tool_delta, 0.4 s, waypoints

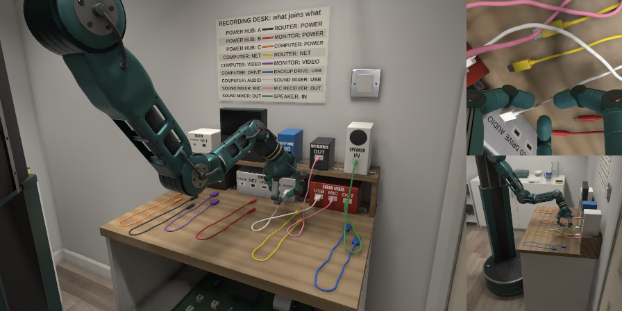R 144 376 876, 11 97 19, -99 12 -5, 27, tips 0 -22 136, 19 11 137, -19 11 137. Base. Camera 430, -1 26 97, 100 2 0

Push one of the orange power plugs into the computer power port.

R467550483500500500492t500503498i495497497m505497497 B500500500
